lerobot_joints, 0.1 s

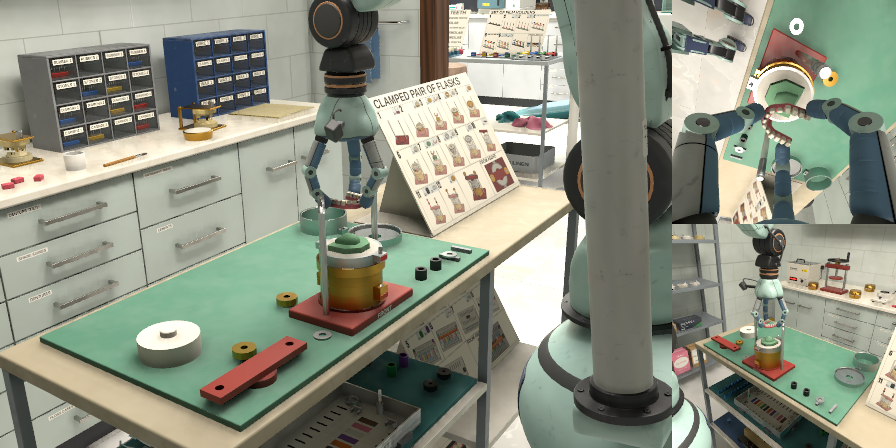R joints -2 3 121 0 49 6, 369 11 191, 0 0 -100, 100 -8 0, 52, tips 0 -32 146, 32 16 146, -32 16 146. Torso joints 290. Base. Camera -246 839 499, 58 -75 -32, -80 -60 -4
{"j1.pos": -1.5, "j2.pos": 3.1, "j3.pos": 120.6, "j4.pos": 0.1, "j5.pos": 49.0, "j6.pos": 6.1, "grip.pos": 37, "thumb_x.pos": 0.0, "thumb_y.pos": -31.5, "thumb_z.pos": 145.8, "index_x.pos": 31.5, "index_y.pos": 16.4, "index_z.pos": 146.2, "middle_x.pos": -31.6, "middle_y.pos": 16.2, "middle_z.pos": 146.2, "t1.pos": 289.5, "forward.pos": 0.0, "left.pos": 0.0, "turn_left.pos": 0.0}

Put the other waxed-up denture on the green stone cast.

{"j1.pos": -1.6, "j2.pos": 6.1, "j3.pos": 123.2, "j4.pos": -0.2, "j5.pos": 43.4, "j6.pos": 6.5, "grip.pos": 27, "thumb_x.pos": 0.0, "thumb_y.pos": -29.3, "thumb_z.pos": 145.1, "index_x.pos": 23.7, "index_y.pos": 14.2, "index_z.pos": 144.5, "middle_x.pos": -23.9, "middle_y.pos": 13.9, "middle_z.pos": 144.3, "t1.pos": 289.6, "forward.pos": 0.0, "left.pos": 0.0, "turn_left.pos": 0.0}
